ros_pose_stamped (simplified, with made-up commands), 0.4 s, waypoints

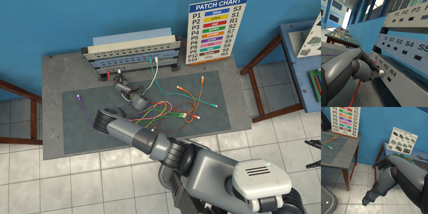R 305 -422 224, -7 30 -95, 98 18 -1, 96, tips 17 -13 122, 29 106 123, 6 107 125, -18 107 121. L 375 655 103, 78 51 -37, 43 -86 -27, 0, tips 15 -39 124, 24 -48 124, 6 -51 124, -13 -40 64. Base. Camera 63 264 1196, 20 8 -98, 37 -93 0
right_pose: {position: {x: 0.3052, y: -0.4222, z: 0.2241}, orientation: {x: -0.633, y: -0.759, z: -0.094, w: 0.122}}
right_gripper: {position: 0.0960}
right_thumb: {thumb_x: 0.0169, thumb_y: -0.0128, thumb_z: 0.1219}
right_index: {index_x: 0.0291, index_y: 0.1061, index_z: 0.1235}
right_middle: {middle_x: 0.0056, middle_y: 0.1071, middle_z: 0.1246}
right_ring: {ring_x: -0.0180, ring_y: 0.1069, ring_z: 0.1210}
left_pose: {position: {x: 0.3752, y: 0.6555, z: 0.1031}, orientation: {x: -0.820, y: -0.114, z: -0.508, w: 0.238}}
left_gripper: {position: 0.0000}
left_thumb: {thumb_x: 0.0145, thumb_y: -0.0388, thumb_z: 0.1239}
left_index: {index_x: 0.0235, index_y: -0.0479, index_z: 0.1241}
left_middle: {middle_x: 0.0056, middle_y: -0.0513, middle_z: 0.1243}
left_ring: {ring_x: -0.0132, ring_y: -0.0402, ring_z: 0.0638}
base: {forward: 0.0000, left: 0.0000, turn_left: 0.000}

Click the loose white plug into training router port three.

right_pose: {position: {x: 0.3097, y: -0.4195, z: 0.2240}, orientation: {x: -0.634, y: -0.758, z: -0.092, w: 0.122}}
right_thumb: {thumb_x: 0.0168, thumb_y: -0.0127, thumb_z: 0.1219}
right_index: {index_x: 0.0291, index_y: 0.1059, index_z: 0.1235}
right_middle: {middle_x: 0.0056, middle_y: 0.1070, middle_z: 0.1246}
right_ring: {ring_x: -0.0180, ring_y: 0.1068, ring_z: 0.1211}
left_pose: {position: {x: 0.3818, y: 0.6596, z: 0.1013}, orientation: {x: -0.820, y: -0.109, z: -0.512, w: 0.231}}
left_thumb: {thumb_x: 0.0178, thumb_y: -0.0476, thumb_z: 0.1215}
left_index: {index_x: 0.0239, index_y: -0.0469, index_z: 0.1238}
left_middle: {middle_x: 0.0056, middle_y: -0.0488, middle_z: 0.1234}
left_ring: {ring_x: -0.0131, ring_y: -0.0402, ring_z: 0.0642}
base: {forward: 0.0006, left: 0.0000, turn_left: -0.003}
